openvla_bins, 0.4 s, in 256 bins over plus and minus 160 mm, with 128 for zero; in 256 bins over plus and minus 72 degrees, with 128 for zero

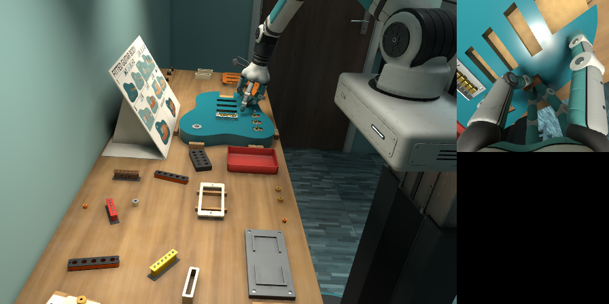R 76 -193 1463, -24 85 47, 97 20 15, 9, tips 0 -14 147, 90 -30 145, 7 10 146, -8 9 147, -89 -29 145. Base. Camera 600, 7 -87 -49

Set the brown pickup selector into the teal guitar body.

126 130 128 129 129 126 0 128 128 128 128 128 128 128 128 128 128 128 128 128 128 128 128 128 128
